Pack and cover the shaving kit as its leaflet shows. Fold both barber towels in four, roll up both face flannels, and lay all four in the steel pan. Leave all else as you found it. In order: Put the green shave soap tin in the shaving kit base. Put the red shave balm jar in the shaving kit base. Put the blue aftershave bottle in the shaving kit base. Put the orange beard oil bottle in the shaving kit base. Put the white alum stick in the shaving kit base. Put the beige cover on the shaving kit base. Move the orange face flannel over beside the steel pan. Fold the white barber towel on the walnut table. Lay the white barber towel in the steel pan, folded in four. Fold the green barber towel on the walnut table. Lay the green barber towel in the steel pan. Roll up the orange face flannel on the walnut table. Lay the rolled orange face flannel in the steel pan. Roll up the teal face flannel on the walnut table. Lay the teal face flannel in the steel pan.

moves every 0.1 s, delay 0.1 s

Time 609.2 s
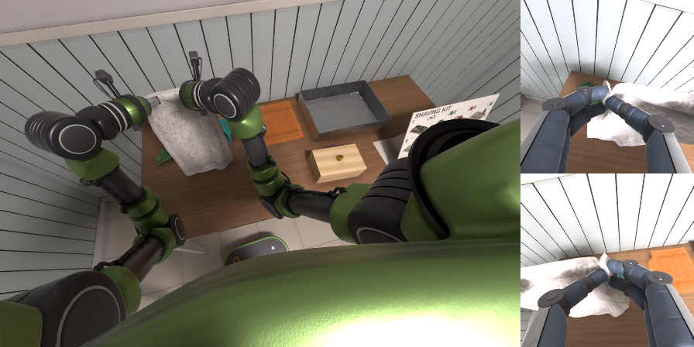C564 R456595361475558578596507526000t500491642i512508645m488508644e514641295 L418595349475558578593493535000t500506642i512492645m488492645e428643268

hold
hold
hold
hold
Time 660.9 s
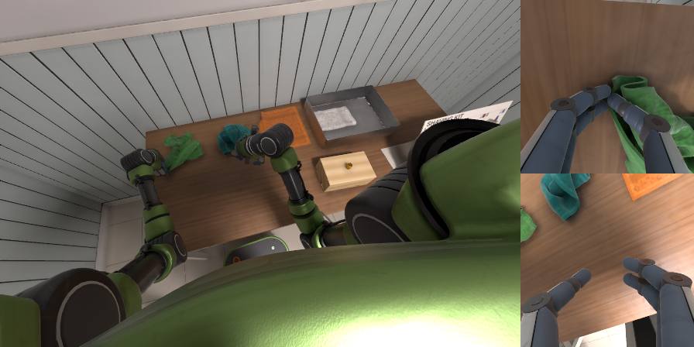C564 R488654339492597525599511489039t500471645i512527647m488528647e546653265 L384702350500600500479500598000t500509647i512496647m488495648e428648256

Li500517491m500519490
hold
Lt500479488
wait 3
L500499499
L499499499i500515492m500517491
Lt500487493i500508495m500509494
L498499500t500498498i500499499m500499498
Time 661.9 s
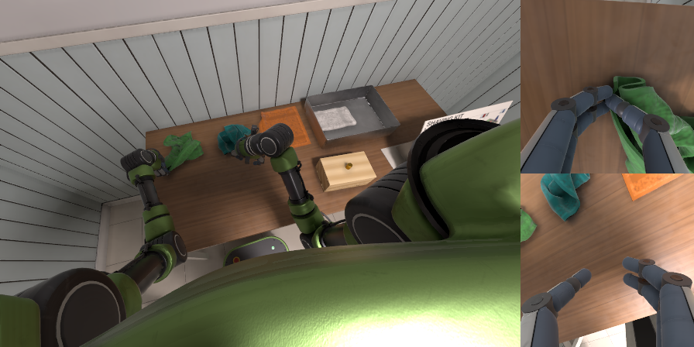C564 R488654339492597525599511489039t500471645i512527647m488528647e546653265 L384702350500600500479500598000t500506645i512498646m488497647e428648256

L497498500t500508500i500489500m500490499
L497498500t500505501i500492501m500493500
L497498500t500512501i500487501m500487501
L498498500t500506500i500493500m500493500
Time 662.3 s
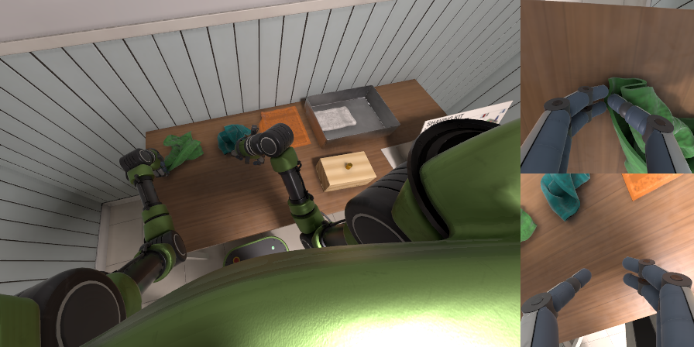C564 R488654339492597525599511489039t500471645i512527647m488528647e546653265 L383702350500600500479500598005t500511645i512490646m488490646e428648256

L498498500t500507500i500493500m500493500
L498498500
L498499501t500504500i500496500m500496500
L498499501t500504500i500496500m500496500
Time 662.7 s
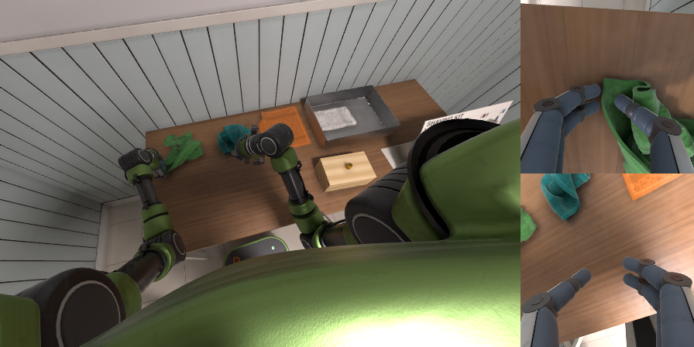C564 R488654339492597525599511489039t500471645i512527647m488528647e546653265 L382701350500600500479500598020t500519646i512482647m488482646e427648257

L498500501
L498500501t500504500i500496500m500496500
hold
L499499501t500504500i500496500m500496500
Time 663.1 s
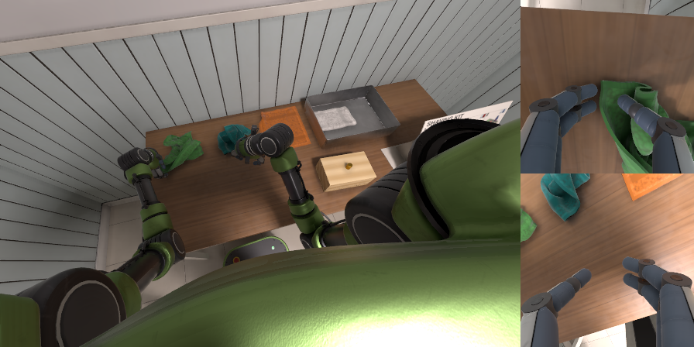C564 R488654339492597525599511489039t500471645i512527647m488528647e546653265 L382702351500600500479500598027t500523646i512479647m488479646e427648257

L499499501
L499499501t500503500i500497500m500497500
L499499501
Lt500501500
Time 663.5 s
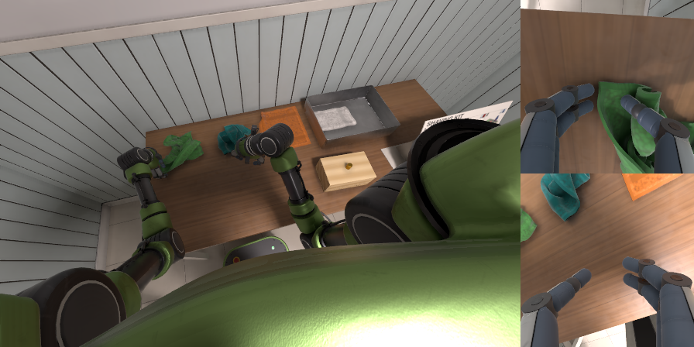C564 R488654339492597525599511489039t500471645i512527647m488528647e546653265 L381702351500600500479500598034t500526646i512475647m488475646e427647258

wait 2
L501500499
L501501500
L502503500
L502504500
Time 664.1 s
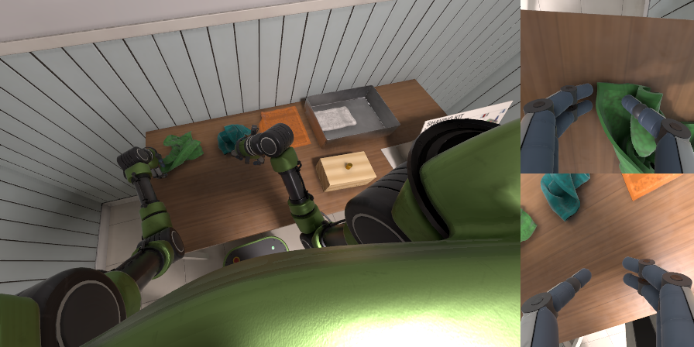C564 R488654339492597525599511489039t500471645i512527647m488528647e546653265 L381702352500600500479500598036t500527646i512474647m488474646e426647258

L502504500
L502503500
hold
hold
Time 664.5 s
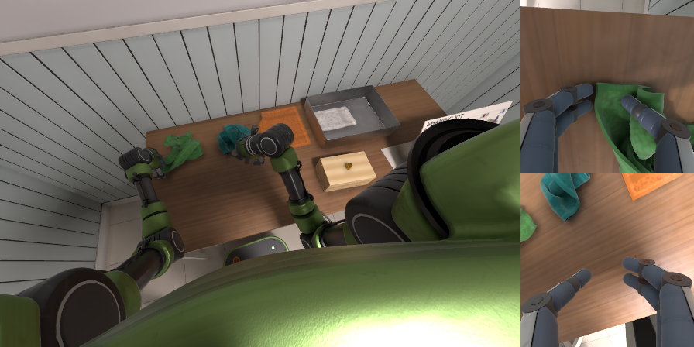C564 R488654339492597525599511489039t500471645i512527647m488528647e546653265 L381703352499600500479499598036t500527645i512474647m488474646e426647259

hold
Lt500498500i500502500m500502500
Lt500491497i500507498m500507498
Lt500496499i500503499m500503499
L501501499t500489497i500508498m500508498
Lt500485495i500512497m500512497
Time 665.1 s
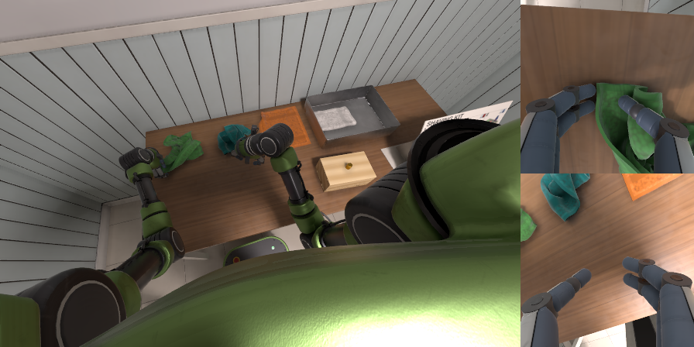C564 R488654339492597525599511489039t500471645i512527647m488528647e546653265 L381703352500600500479500598026t500521644i512478645m488478645e426647258

Lt500482493i500514496m500514496
L500499500t500486495i500513497m500512497
L500499500t500494499i500507499m500507499
Lt500499501m500503500
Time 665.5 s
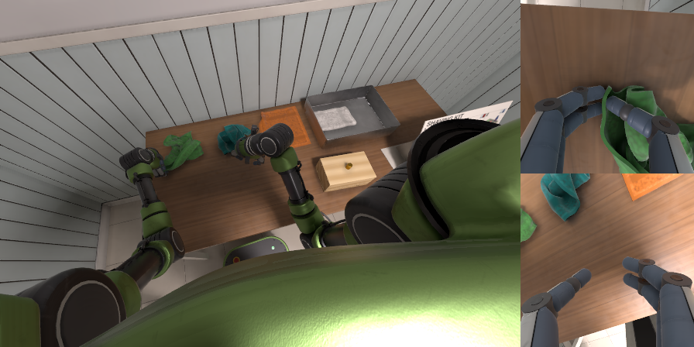C564 R488654339492597525599511489039t500471645i512527647m488528647e546653265 L381703352500600500479500598000t500506638i512490642m488490642e426647259

L500499500t500501503i500501501m500501501
hold
Lt500502503i500500501m500500501
L500499500t500497499i500505499m500505499
Lt500497499i500504499
L500500501t500492496i500509497m500509497
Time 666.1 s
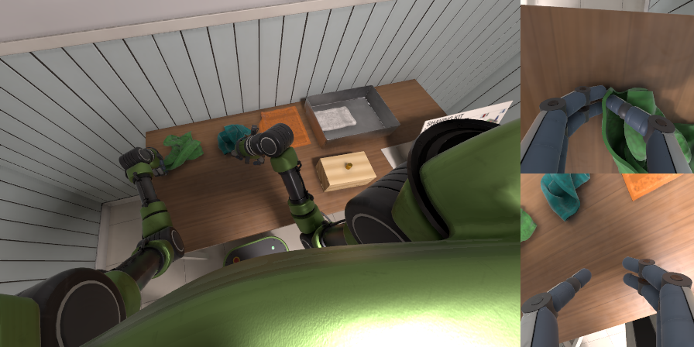C564 R488654339492597525599511489039t500471645i512527647m488528647e546653265 L381703352500600500479500598000t500507642i512491645m488491644e426647259

Lt500491496m500509497
Lt500488495i500511496m500511496
Lt500488494i500511495
Lt500488494m500511495
Lt500487494i500512495m500512495
L501500500
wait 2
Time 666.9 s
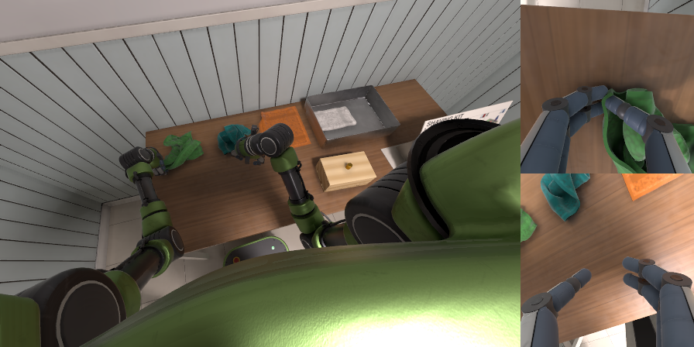C564 R488654339492597525599511489039t500471645i512527647m488528647e546653265 L381703353500600500479500598000t500505642i512492645m488492645e426647259

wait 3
L501498499
L501495499501501500500
L502487500502502500500
L503479500503504501500
L505469500504505502500
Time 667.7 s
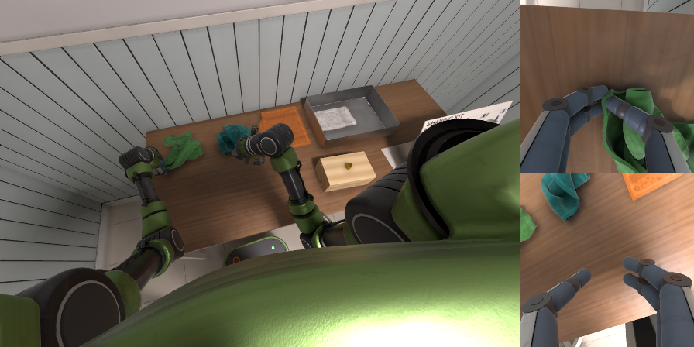C564 R488654339492597525599511489039t500471645i512527647m488528647e546653265 L381702353500600501480499598000t500505642i512492645m488492645e426647259

L507464500505506502500
L508460500506507502500
L509458500506507502500
L511457499506506503500
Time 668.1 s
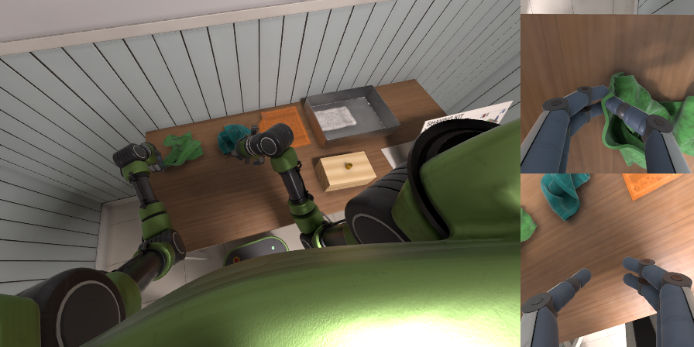C564 R488654339492597525599511489039t500471645i512527647m488528647e546653265 L383691354498600507487493599000t500505642i512493645m488492645e428648256

L512457499507506503500
L514458498507505504500m500512495
L515458498507505504500
L515458498507505504500
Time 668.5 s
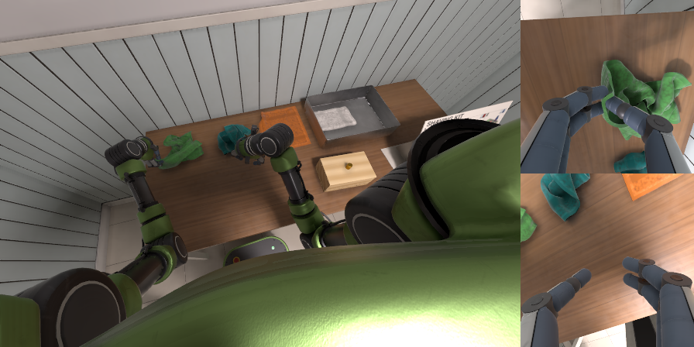C564 R488654339492597525599511489039t500471645i512527647m488528647e546653265 L387677354495599515494485599000t500505642i512493645m488492645e430649254

L515458498507505503500
L515459498507505503500
L515459498508505503500
L515459498508505503500
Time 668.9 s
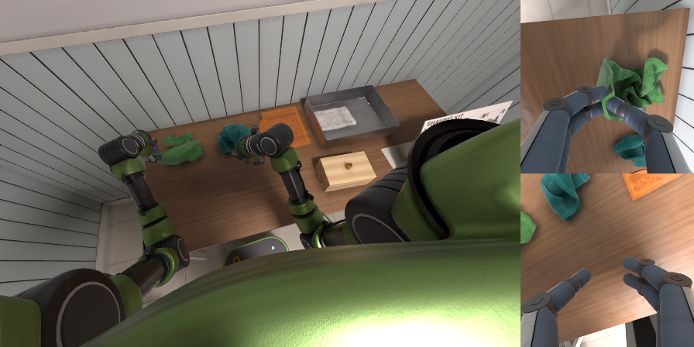C564 R488654339492597525599511489039t500471645i512527647m488528647e546653265 L390666353492597521499478598000t500505642i512493645m488492645e431650253

L515458497508505504500
L515458497507505504500t500487493
L515458497507504504500m500512495
L515458496507504504500
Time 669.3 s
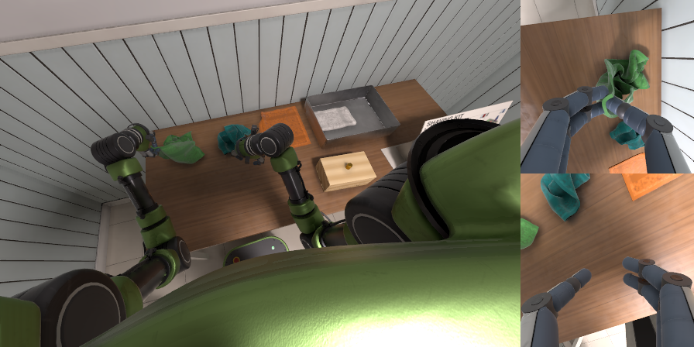C564 R488654339492597525599511489039t500471645i512527647m488528647e546653265 L395653353489595530505470595000t500505642i512493645m488492645e432650252

L515459495508504504500
L514459494508504504500
L514459493508504504500
L513458493508504504500
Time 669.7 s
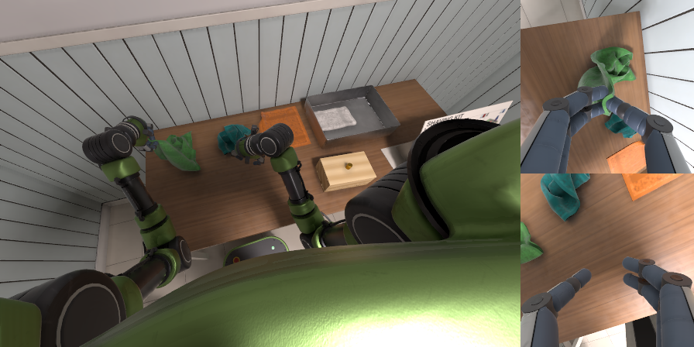C564 R488654339492597525599511489039t500471645i512527647m488528647e546653265 L400639352486591539511462592000t500505642i512493645m488493645e432650253

L513458492508504504500
L513458492507503505500
L513458492507503505500
L513459492507503505500
